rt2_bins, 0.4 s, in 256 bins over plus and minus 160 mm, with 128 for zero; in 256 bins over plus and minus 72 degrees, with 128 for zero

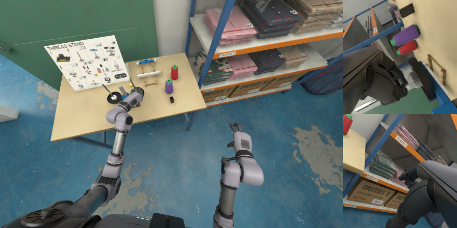R 407 -290 119, 42 -6 -90, 90 -5 43, 96, tips 15 -12 123, 26 105 124, 5 106 125, -11 40 66, -27 38 59. L 599 296 140, 90 37 -22, -38 93 0, 3, tips 15 -37 124, 21 -56 125, 5 -54 125, -12 -43 55, -28 -40 51. Base. Head 9 67. Camera 218 9 739, 39 6 -92, 16 -99 0

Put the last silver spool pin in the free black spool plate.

0 128 128 128 128 128 128 0 128 128 128 128 128 128 128 128 128 128 128 128 128 128 128 128 128 126 128 128 128 249 127 140 133 129 120 132 128 122 130 128 128 128 128 128 128 128 128 128 128 128
